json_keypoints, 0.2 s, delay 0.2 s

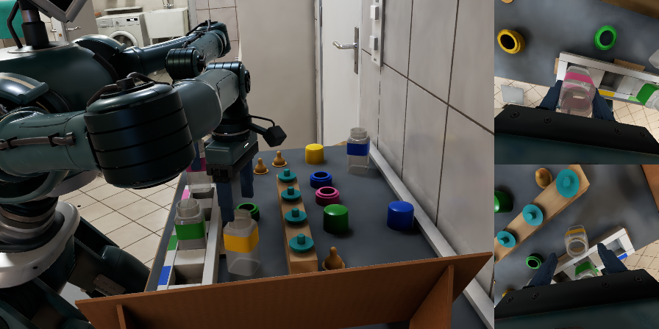R 357 -121 148, 0 0 -100, -38 -92 0, 76. L 264 109 141, 0 -1 -100, 0 -100 1, 51. Base. Camera 398 -808 509, -3 92 -39, 100 -1 -8
{"right": {"points": [357.5, -121.5, 268.2, 375.6, -77.0, 148.3, 339.2, -165.5, 148.1]}, "left": {"points": [263.4, 109.8, 260.5, 263.9, 73.2, 140.8, 263.7, 144.6, 140.3]}, "base": [0.0, 0.0, 0.000]}

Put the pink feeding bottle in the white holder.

{"right": {"points": [357.0, -121.9, 224.6, 375.5, -77.6, 104.7, 338.3, -165.7, 104.5]}, "left": {"points": [263.7, 110.7, 231.5, 264.1, 75.3, 111.8, 264.0, 144.3, 111.2]}, "base": [-0.1, -0.1, 0.000]}
